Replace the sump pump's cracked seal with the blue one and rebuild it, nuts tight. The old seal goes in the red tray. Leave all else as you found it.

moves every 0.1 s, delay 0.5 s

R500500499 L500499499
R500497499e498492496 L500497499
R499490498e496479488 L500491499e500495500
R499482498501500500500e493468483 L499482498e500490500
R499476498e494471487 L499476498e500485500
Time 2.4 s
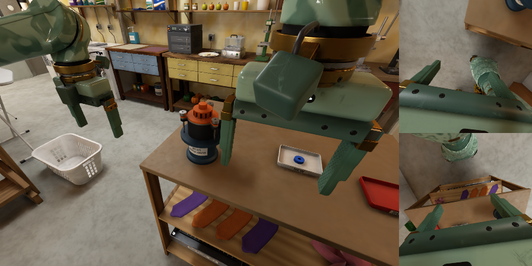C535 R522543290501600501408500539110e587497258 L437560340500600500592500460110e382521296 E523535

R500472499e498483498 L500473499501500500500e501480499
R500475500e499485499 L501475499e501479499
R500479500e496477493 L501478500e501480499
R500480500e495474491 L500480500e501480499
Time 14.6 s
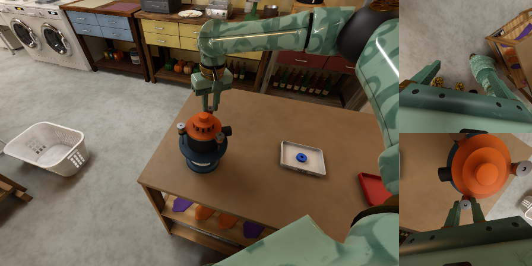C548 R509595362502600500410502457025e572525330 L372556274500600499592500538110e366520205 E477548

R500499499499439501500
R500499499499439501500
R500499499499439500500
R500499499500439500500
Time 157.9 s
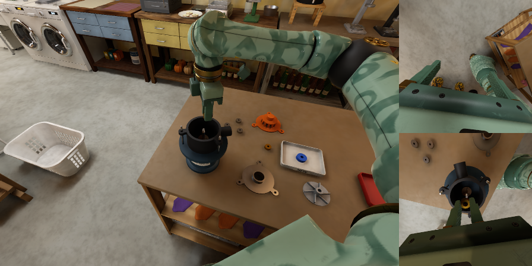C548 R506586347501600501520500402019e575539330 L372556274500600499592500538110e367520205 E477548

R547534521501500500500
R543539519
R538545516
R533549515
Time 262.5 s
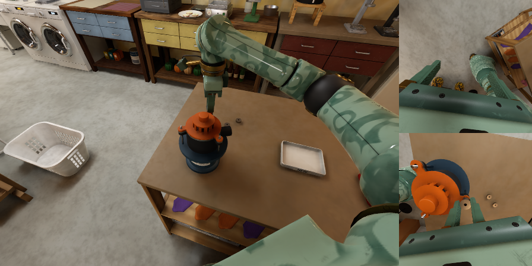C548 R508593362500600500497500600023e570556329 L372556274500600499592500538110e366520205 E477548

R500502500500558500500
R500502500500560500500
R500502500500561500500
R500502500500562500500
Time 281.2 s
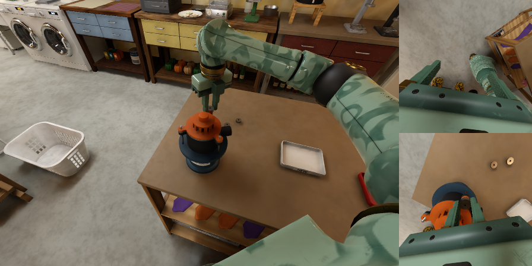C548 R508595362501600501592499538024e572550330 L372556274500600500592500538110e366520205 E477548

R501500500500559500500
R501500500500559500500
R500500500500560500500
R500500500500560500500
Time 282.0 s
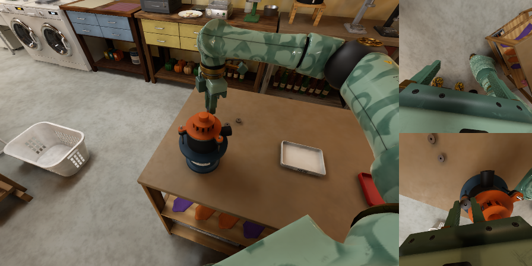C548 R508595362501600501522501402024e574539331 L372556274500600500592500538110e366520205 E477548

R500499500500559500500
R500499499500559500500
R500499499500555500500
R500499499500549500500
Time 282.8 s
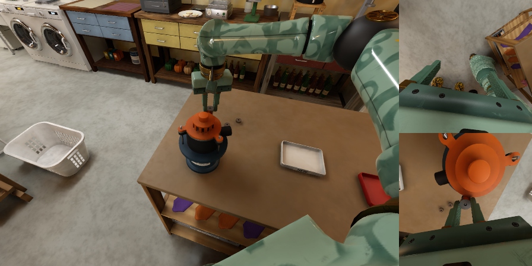C548 R508595362502600500400502494023e572529330 L372556274500600499592500538110e366520205 E477548

R500497500500512500500
hold
hold
R500497500500502500510
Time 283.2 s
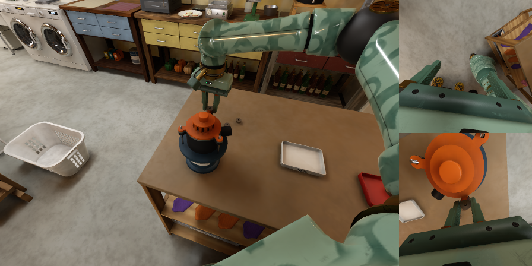C548 R508595362501600500410501543024e572526330 L372556274500600499592500538110e366520205 E477548

hold
hold
R500500499500500500500
hold
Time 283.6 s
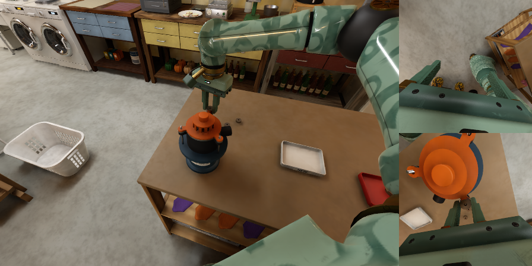C548 R508595362501600500416501555025e572524330 L372556274500600499592500538110e366520205 E477548

R500497499
R501493499500499500500
R501486500500494500500
R503482502500487500500
R507483505500475500500
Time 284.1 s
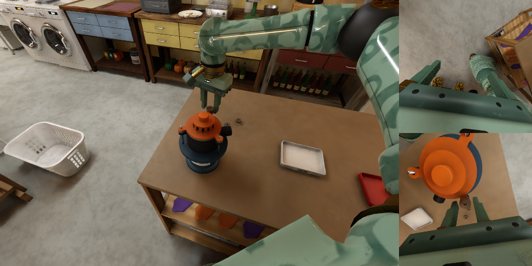C548 R508594362501600500417501556035e572524330 L372556274500600499592500538110e366520205 E477548

R512488510500463500500
R519498517500454500500
R525507522501450500500
R530516527501448500500
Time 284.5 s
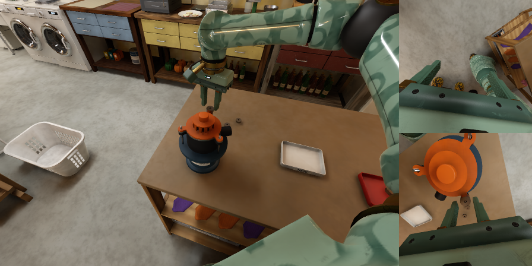C548 R508590362501600500414501551035e572523330 L372556274500600499592500538110e366520205 E477548

R533522531501448500500
R535529532501450500500
R535533532501452500500
R534538531501452500500
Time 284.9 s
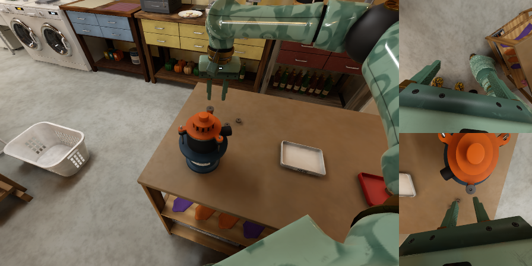C548 R515587368501600500400501496035e575525329 L372556274500600500592500538110e366520205 E477548

R530541528501452500500
R526546525502452499500e488525501
R522548522502453499500
R516546516502457500500
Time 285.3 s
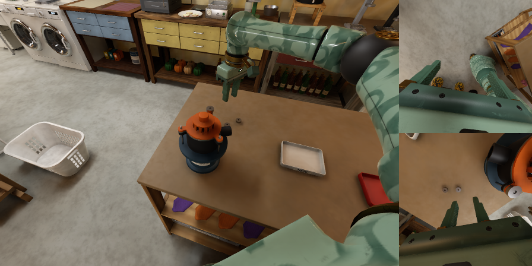C548 R529597381501600500429501430035e579536329 L372556274500600500592500538110e366520205 E477548

R510540510502464500500
R505527506502475500500
R501514503501486500500
R499505501501494500500
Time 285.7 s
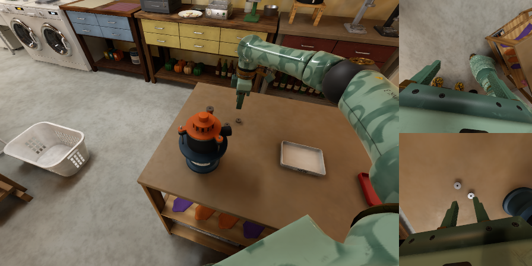C548 R541616392501600499491500400035e576548329 L372556274500600500592500538110e366520205 E477548

hold
R500500500
hold
hold
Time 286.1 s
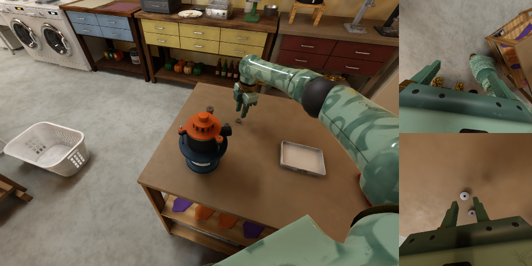C548 R546631395501600500537500407035e569557329 L372556274500600499592500538110e366520205 E477548

R500503500
R500507500
R500513500
R500518500
R500518500
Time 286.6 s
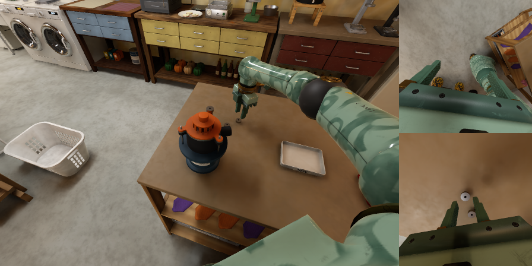C548 R546631396501600500540500408035e568558329 L372556274500600499592500538110e366520205 E477548

R499515500
R500510500
R500506500
hold
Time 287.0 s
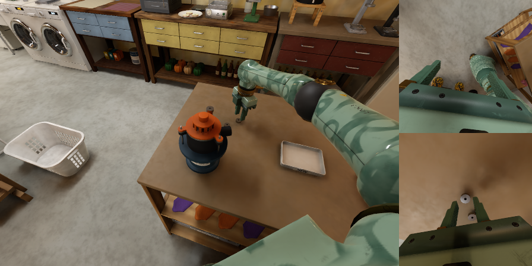C548 R546636396501600500539500408035e566559329 L372556274500600499592500538110e366520205 E477548

hold
hold
R501499500500500500465
hold
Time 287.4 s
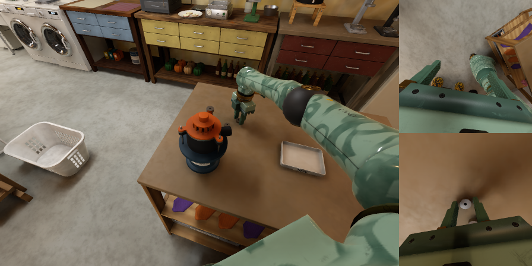C548 R546642396501600500539500408035e560563329 L372556274500600499592500538110e366520205 E477548

hold
hold
hold
hold
R500496500
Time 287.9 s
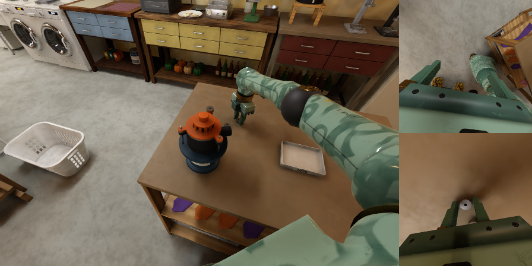C548 R546642396501600500540500408025e559563329 L372556274500600499592500538110e366520205 E477548

R500491499500499500500
R499479498500494500500
R497467496500486500500
R494455493500476500500e531477501
R489448488500467500500e529474501
R483446483499462500500
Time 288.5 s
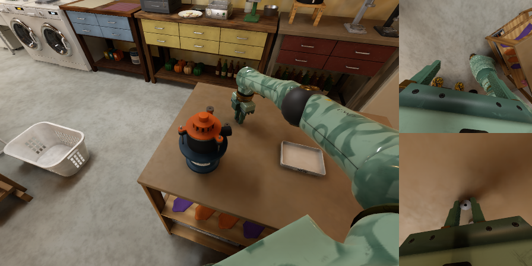C548 R545641396501600500540500408024e559563329 L372556274500600499592500538110e366520205 E477548

R478448478499460500500
R472451474499460500500
R469455471499461500500
R466459468499461500500
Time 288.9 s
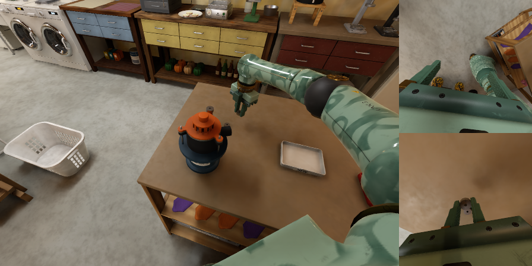C548 R543626394501600501562500421024e570557329 L372556274500600499592500538110e366520205 E477548

R464463466499461500500
R461467465499461500500
R460470463499461499500e486486505
R458473462500460500500e482487506
